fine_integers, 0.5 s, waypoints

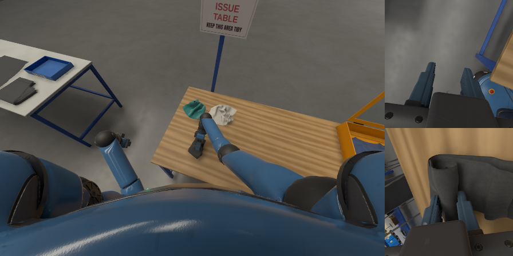R 428 -41 45, -58 20 -79, 75 -25 -62, 27. L 400 403 192, 32 15 -93, -15 -97 -21, 42. Base. Head 0 60. Camera 97 0 898, 50 0 -87, 0 -100 0
42789,-4074,4515,-20756,-14855,5100,2692,40007,40328,19198,-29045,2717,-4659,4211,0,0,0,14,10482

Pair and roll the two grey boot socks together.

45055,-4820,5101,-21771,-15601,4212,3150,40018,40331,19192,-29046,2716,-4657,4211,3,6,1,28,10464
